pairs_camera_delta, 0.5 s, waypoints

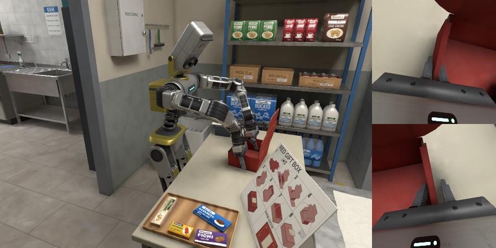R 316 225 1279, 26 96 7, -49 20 -85, 33. L 434 144 1470, 31 94 18, -51 32 -80, 9. Base. Camera 700, 0 -93 -36

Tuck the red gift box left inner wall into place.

R: position x=+0 y=+13 z=+2 rotation rx=-1.2 ry=+0.5 rz=-0.5 | L: position x=+1 y=+16 z=+7 rotation rx=+0.3 ry=+0.1 rz=+0.7 grip=-2 | base forward=+1 left=+0 turn_left=+0.0
